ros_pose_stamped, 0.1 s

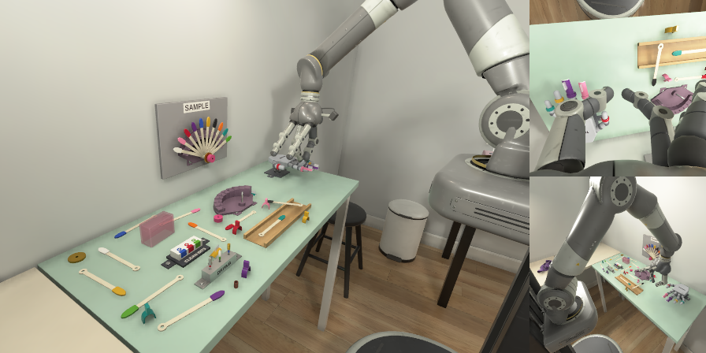R 576 1 140, -8 12 -99, -2 99 12, 12, tips 0 -19 176, 30 124 157, 0 17 178, -30 124 157. Camera 63 788 423, 61 -70 -37, -74 -67 6
pose: {position: {x: 0.5760, y: 0.0007, z: 0.1396}, orientation: {x: 0.011, y: -0.997, z: -0.061, w: 0.038}}
gripper: {position: 0.0124}
thumb: {thumb_x: 0.0000, thumb_y: -0.0190, thumb_z: 0.1760}
index: {index_x: 0.0303, index_y: 0.1241, index_z: 0.1573}
middle: {middle_x: 0.0000, middle_y: 0.0168, middle_z: 0.1777}
ring: {ring_x: -0.0303, ring_y: 0.1241, ring_z: 0.1573}

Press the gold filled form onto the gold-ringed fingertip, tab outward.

pose: {position: {x: 0.5658, y: 0.0622, z: 0.1394}, orientation: {x: -0.033, y: -0.997, z: -0.067, w: 0.030}}
thumb: {thumb_x: 0.0000, thumb_y: -0.0185, thumb_z: 0.1759}
index: {index_x: 0.0303, index_y: 0.1242, index_z: 0.1576}
middle: {middle_x: 0.0000, middle_y: 0.0170, middle_z: 0.1777}
ring: {ring_x: -0.0303, ring_y: 0.1242, ring_z: 0.1576}
